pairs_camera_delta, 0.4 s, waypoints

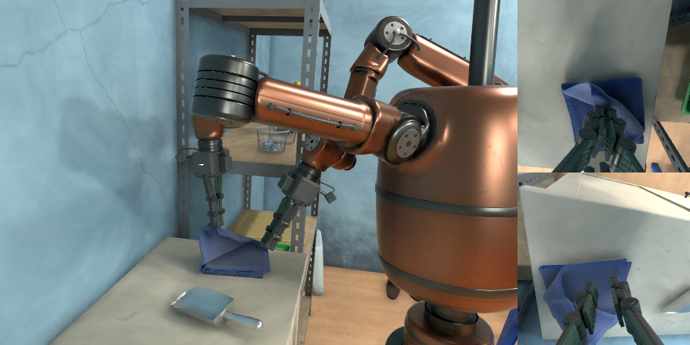R 30 169 1046, -48 87 11, 23 25 -94, 20. L -109 122 1075, 7 98 16, 43 -17 89, 4. Camera 1296, 4 -97 -24

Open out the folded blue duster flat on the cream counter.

R: position x=-18 y=+48 z=-6 rotation rx=-0.4 ry=+9.9 rz=+2.2 | L: position x=+1 y=+0 z=+0 rotation rx=+0.0 ry=+0.0 rz=+0.0 grip=+2
